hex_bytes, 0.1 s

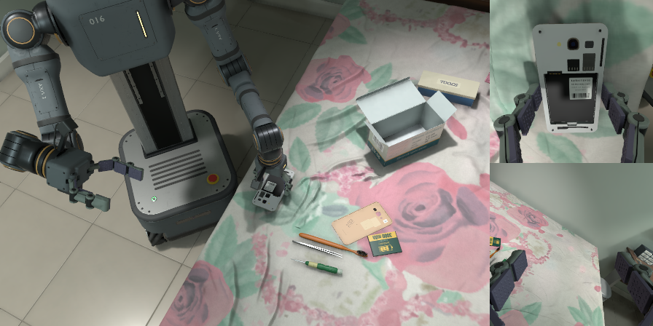R -291 703 449, 92 13 -36, -25 -50 -83, 106. L -41 1183 742, 1 100 0, -89 1 45, 75. Camera 1204, -9 82 57, 99 11 0

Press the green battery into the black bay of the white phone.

8008008008008008000017FE7FF80C800800800620
